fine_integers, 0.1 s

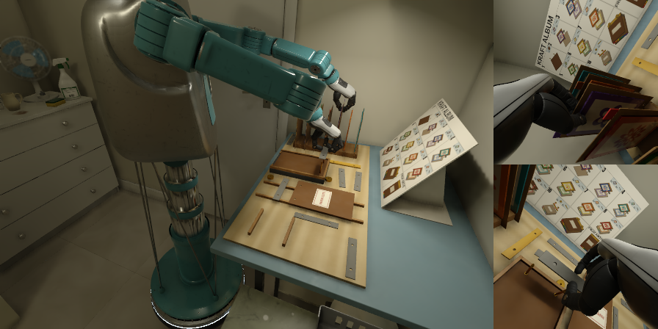R 520 -109 115, -1 3 -100, 80 -60 -2, 9, tips 18 30 107, 18 63 108, 6 45 63. L 681 79 203, 26 33 -91, -81 59 -2, 0, tips 16 -41 123, 21 -53 125, 7 -54 124. Base. Camera 82 -811 540, 18 83 -52, 98 -21 -1
51994,-10941,11478,-27823,-13926,-144,867,1758,2997,10686,1801,6258,10763,643,4471,6293,68134,7906,20287,-12409,24356,2493,0,1556,-4060,12338,2099,-5315,12493,675,-5364,12438,0,0,0

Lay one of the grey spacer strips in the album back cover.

53195,-8841,9778,-27787,-13930,-292,0,1758,3395,10475,1800,5782,10552,645,4476,6288,68096,7882,20284,-12409,24361,2506,0,2074,-7731,10160,1910,-2810,11078,512,-4060,11735,0,0,0
